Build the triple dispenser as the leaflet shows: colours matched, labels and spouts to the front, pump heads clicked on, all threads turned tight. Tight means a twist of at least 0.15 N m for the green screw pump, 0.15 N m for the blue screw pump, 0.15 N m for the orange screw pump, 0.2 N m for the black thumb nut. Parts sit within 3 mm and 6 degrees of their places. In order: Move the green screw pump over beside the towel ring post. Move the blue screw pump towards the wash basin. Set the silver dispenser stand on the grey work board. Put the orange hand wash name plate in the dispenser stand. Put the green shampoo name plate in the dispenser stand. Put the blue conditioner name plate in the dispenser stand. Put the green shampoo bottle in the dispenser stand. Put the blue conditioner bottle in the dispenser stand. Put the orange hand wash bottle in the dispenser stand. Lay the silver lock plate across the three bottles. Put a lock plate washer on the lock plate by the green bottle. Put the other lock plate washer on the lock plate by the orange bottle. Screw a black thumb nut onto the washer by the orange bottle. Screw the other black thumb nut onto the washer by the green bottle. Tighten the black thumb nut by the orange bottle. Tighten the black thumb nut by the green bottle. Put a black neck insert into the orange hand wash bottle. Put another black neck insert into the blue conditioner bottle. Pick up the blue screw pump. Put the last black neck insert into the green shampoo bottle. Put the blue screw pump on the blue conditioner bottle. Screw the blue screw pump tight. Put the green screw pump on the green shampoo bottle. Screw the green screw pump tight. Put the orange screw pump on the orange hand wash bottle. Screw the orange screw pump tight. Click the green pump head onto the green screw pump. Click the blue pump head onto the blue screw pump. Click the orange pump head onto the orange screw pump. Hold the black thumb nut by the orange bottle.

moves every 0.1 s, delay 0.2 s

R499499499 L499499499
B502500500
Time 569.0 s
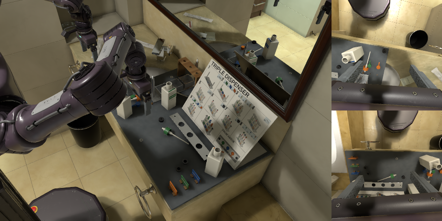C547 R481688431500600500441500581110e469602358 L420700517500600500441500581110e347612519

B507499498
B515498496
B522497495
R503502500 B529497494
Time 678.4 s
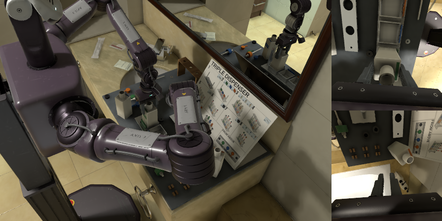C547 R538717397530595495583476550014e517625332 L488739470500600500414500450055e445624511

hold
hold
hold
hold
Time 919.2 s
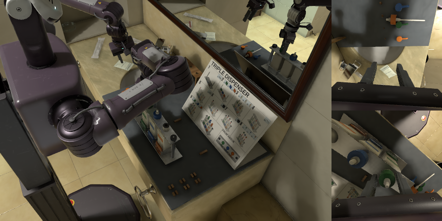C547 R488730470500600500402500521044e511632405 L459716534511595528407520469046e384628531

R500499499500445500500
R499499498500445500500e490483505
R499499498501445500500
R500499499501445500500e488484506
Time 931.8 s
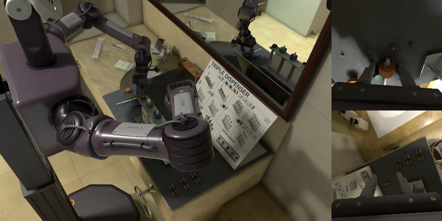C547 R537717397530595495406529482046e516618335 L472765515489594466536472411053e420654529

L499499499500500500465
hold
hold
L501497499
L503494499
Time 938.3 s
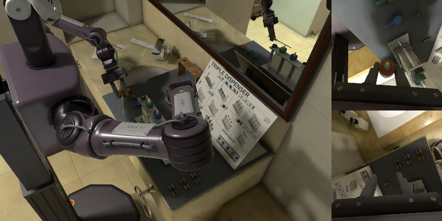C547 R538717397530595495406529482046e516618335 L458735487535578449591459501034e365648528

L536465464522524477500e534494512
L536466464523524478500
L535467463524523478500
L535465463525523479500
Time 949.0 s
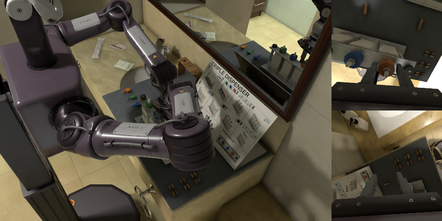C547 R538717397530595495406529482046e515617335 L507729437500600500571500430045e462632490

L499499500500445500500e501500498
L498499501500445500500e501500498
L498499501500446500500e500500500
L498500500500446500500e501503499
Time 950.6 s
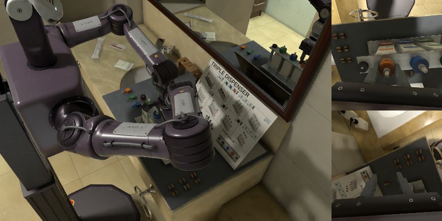C547 R538717397530595495406529482046e515617335 L507729437500600500466500594035e462638491

L498500500500502500500
L498500500500514500500
L499500500500528500500e500491498
L499500500500541500500
L498500500500551500500
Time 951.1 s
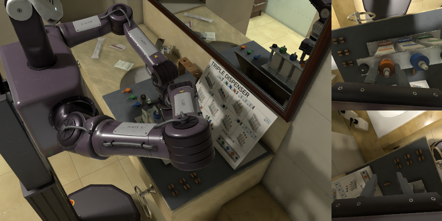C547 R538717397530595495406529482046e515617335 L507729437500600500481500598035e462637491

L498500500499554499500e500485494
L499500500499554500500
L499500500500555500500
L498500500500555500500e500484490
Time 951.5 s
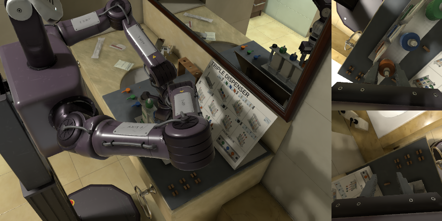C547 R538717397530595495406529482046e515617335 L507729437500600500554500584035e462631489

L498500500500555500500
L498500500500555500500
L499500500500554500500e499484488
L499500500500554500500
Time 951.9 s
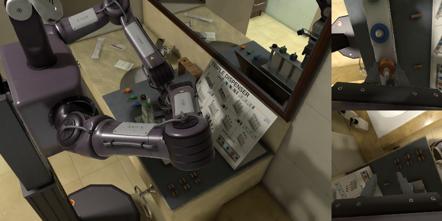C547 R538717397530595495406529482046e515617335 L507729437500600500599500515035e462623485

L498500500500555500500
L498500500500555500500e499493493
L499500500499555500500e500499498
L499500501500555500500e500500499
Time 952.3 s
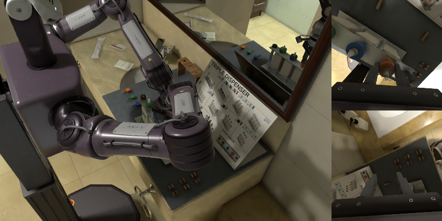C547 R538717397530595495406529482046e515617335 L507729437500600500577500436035e461616480

L499500500500554500500e501501499
L498500500500554500500e501502500
L498500500500555500500e501503501
L499500500499555500500e500501500
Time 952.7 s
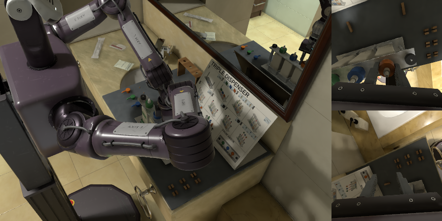C547 R538717397530595495406529482046e515617335 L507730437500600500494500400035e461615479

L499500500499555500500e501501499
L499500500500555500500e501502500
L499500500500554499500e501503501
L499500500500554500500e501501498
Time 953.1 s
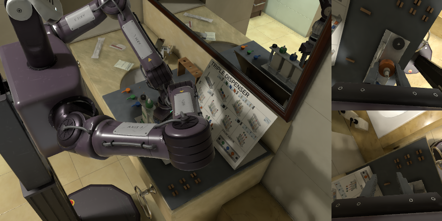C547 R538717397530595495406529482046e515617335 L507730437500600500428500431035e461615479

L499500500500555500500e501501499
L499500500499555500500e501503501
L499500500499555500500e500501501
L499500500500553499500e500498497
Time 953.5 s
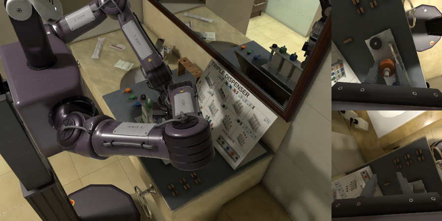C547 R538717397530595495406529482046e515617335 L507730437500600500400500507035e461615479

L498500500500543499500
L499499500500531500500
L499499500500516500500
L499499500499505499500
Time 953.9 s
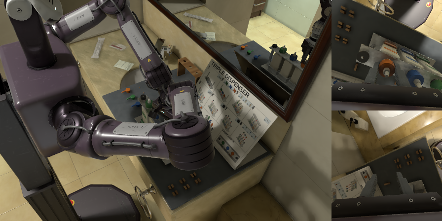C547 R538717397530595495406529482046e515617335 L507730437500600500429500571035e461614478

hold
hold
hold
hold
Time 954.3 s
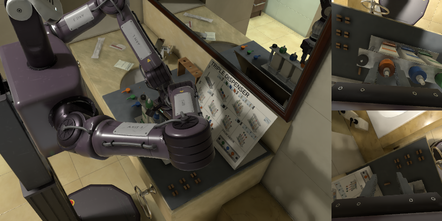C547 R538717397530595495406529482046e515617335 L507730437500600500436500577035e460613477

L499499500500500500510
L499499500500500500509
hold
hold
hold
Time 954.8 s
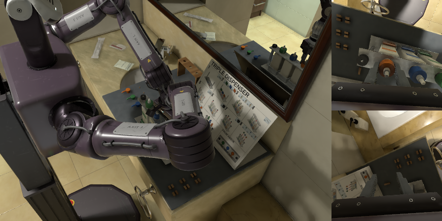C547 R538717397530595495406529482046e515617335 L507730437499600500436499577035e461613476

hold
L498500501500492500500
L498500501500479500500
L499499500500465499500
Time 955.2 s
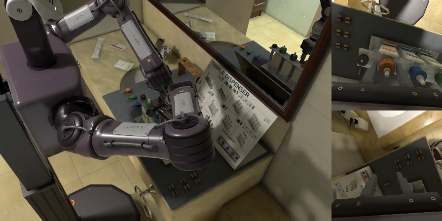C547 R538717397530595495406529482046e515617335 L507730437500600500436500577044e461613476

L499499501500453500500
L498500501500448500500
L499500500500446500500
L499499500500445500500
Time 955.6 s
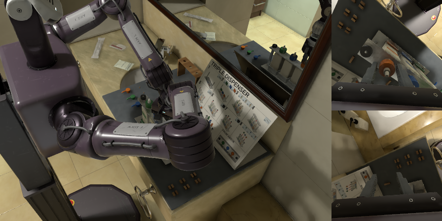C547 R538717397530595495406529482046e515617335 L507730437500600500407500536044e461617481

L498499500500445500500
L498500500500446500500
L499500501500446500500
L499499501500445500500
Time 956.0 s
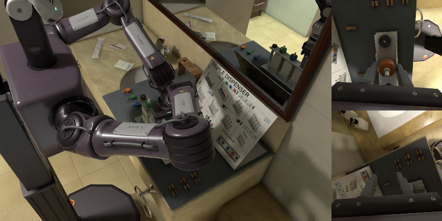C547 R538717397530595495406529482046e515617335 L507730437500600500411500455044e462625486

L498499500501445500500
L498500500501445500500e501508501
L498500500500446500500e500502501
L499499500500446500500e500497499
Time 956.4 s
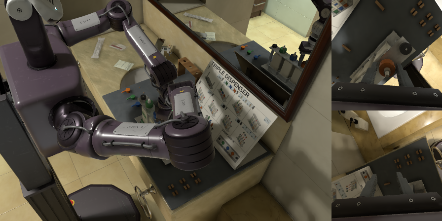C547 R538717397530595495406529482046e515617335 L507730437500600500474500403044e462633490

L499499500500446500500e501501498
L498499500500446500500e501501498
L498499501500445500500e501500498
L499499501500445500500e501500498
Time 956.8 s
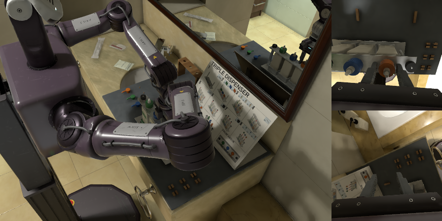C547 R538717397530595495406529482046e515617335 L507730437500600500554500416044e462633490

L499500500500445500500e501500498
L498500500500445500500e501503499
L498499500500445500500e500500500
L498499501500446500500e501502498
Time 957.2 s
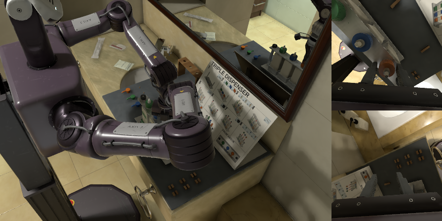C547 R538717397530595495406529482046e515617335 L507730437500600500599500485044e462633490

L499499501500446500500e501501498
L499499500500445500500e501498497
L499499500500445500500e501501498
L498500500500446500500
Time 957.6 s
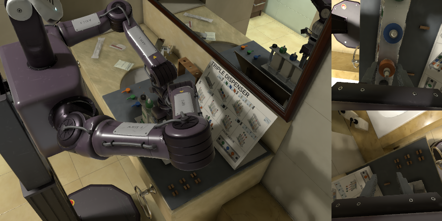C547 R538717397530595495406529482046e515617335 L507730437500600500577500563044e462633490

L498500501500445500500e500505502
L498499501500452500500
L498499500500463500500e501506500
L498500500500476500483
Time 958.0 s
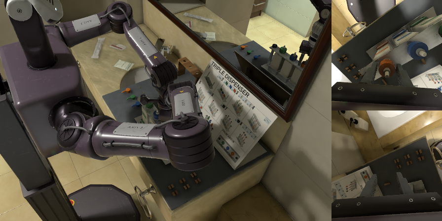C547 R538717397530595495406529482046e515617335 L507730437500600500504500600044e462634490

L499499501500490500500
hold
hold
hold
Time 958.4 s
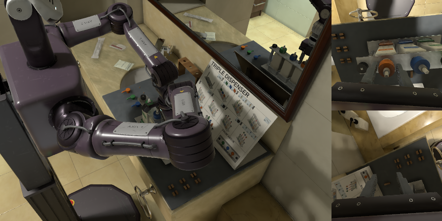C547 R538717397530595495406529482046e516617335 L507730437500600500466500594044e462636491

hold
L498499500500508499500
L498500500500521499490
L499500500500535500500e501489494
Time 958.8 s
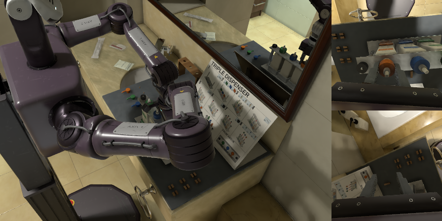C547 R538717397530595495406529482046e515617335 L507730437500600500468500595035e462636491

L499500500500547500500
L499500500500553500500
L499499500500554500500e500485492
L499499500499554500500
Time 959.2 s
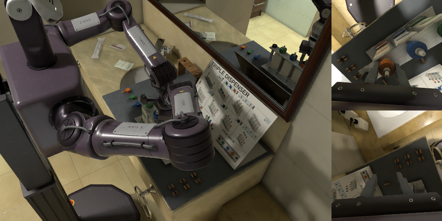C547 R538717397530595495406529482046e515617335 L507730437500600500526500597035e462632489

L498499500499554500500e499484492
L498499500500555499500
L498499500500555500500e500484487
L498499500500555500500
